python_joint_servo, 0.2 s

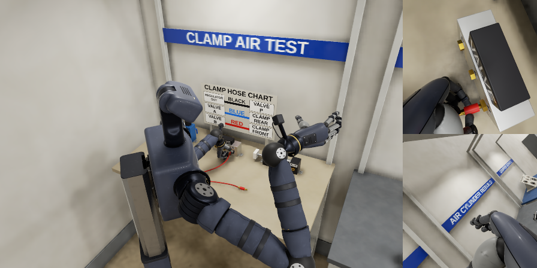R joints 62 45 -18 136 -144 75 -59, 500 -158 648, 59 81 -3, 79 -57 20, 96, tips 15 -12 123, 21 106 124, 4 106 125, -13 107 122, -28 104 102. L joints -3 17 33 98 17 -84 119, 439 514 29, 74 -19 -64, 47 -53 70, 1, tips 16 -34 105, 19 -56 108, 6 -45 63, -10 -43 56, -22 -42 51. Torso joints 834. Base. Camera -38 -874 1150, 17 82 -54, 96 -26 -8
right.servo_j([1.084, 0.782, -0.316, 2.375, -2.512, 1.305, -1.036])
right.gripper.move(0.096)
right.move_thumb(0.015, -0.012, 0.123)
right.move_index(0.021, 0.106, 0.124)
right.move_middle(0.004, 0.106, 0.125)
right.move_ring(-0.013, 0.107, 0.122)
right.move_little(-0.028, 0.104, 0.102)
left.servo_j([-0.044, 0.298, 0.570, 1.711, 0.290, -1.471, 2.085])
left.gripper.move(0.001)
left.move_thumb(0.016, -0.034, 0.105)
left.move_index(0.019, -0.056, 0.108)
left.move_middle(0.006, -0.045, 0.063)
left.move_ring(-0.010, -0.043, 0.056)
left.move_little(-0.022, -0.042, 0.051)
torso.move(0.834)
base.move(0.000, 0.000, 0.000)

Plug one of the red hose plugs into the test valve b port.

right.servo_j([1.090, 0.772, -0.330, 2.369, -2.523, 1.308, -1.037])
left.servo_j([-0.029, 0.280, 0.565, 1.698, 0.239, -1.421, 2.119])
left.gripper.move(0.000)
left.move_thumb(0.018, -0.044, 0.099)
left.move_index(0.022, -0.041, 0.099)
left.move_ring(-0.010, -0.044, 0.056)
base.move(0.000, 0.000, 0.001)
